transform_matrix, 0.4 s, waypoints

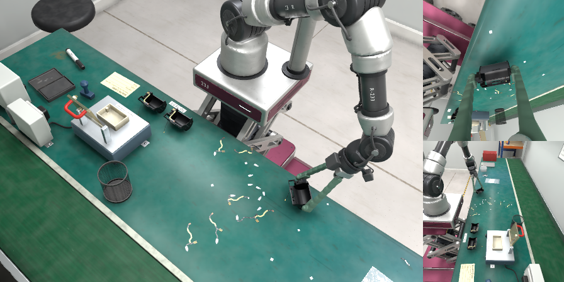R 265 400 48, 30 -37 -88, 75 66 -2, 83. Camera 883 546 982, -49 -38 -78, -64 77 2
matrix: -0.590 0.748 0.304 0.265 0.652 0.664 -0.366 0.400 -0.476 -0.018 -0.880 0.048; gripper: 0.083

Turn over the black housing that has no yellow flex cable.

matrix: -0.547 0.767 0.336 0.264 0.645 0.642 -0.414 0.399 -0.533 -0.010 -0.846 0.036; gripper: 0.070
